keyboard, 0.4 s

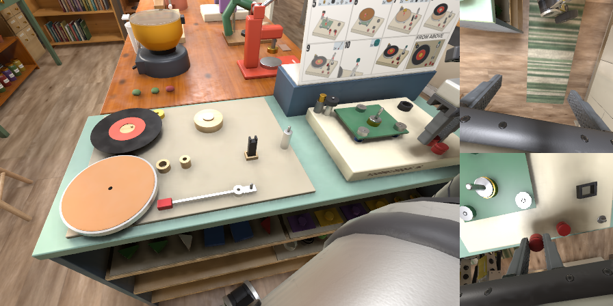R 417 297 314, -1 100 0, 98 1 19, 23. L -430 180 -52, 0 100 0, 3 0 -100, 110. Base. Head -32 48. Camera 391, 0 74 67, 100 0 0

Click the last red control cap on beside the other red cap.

R> d102 f1 w11 x23
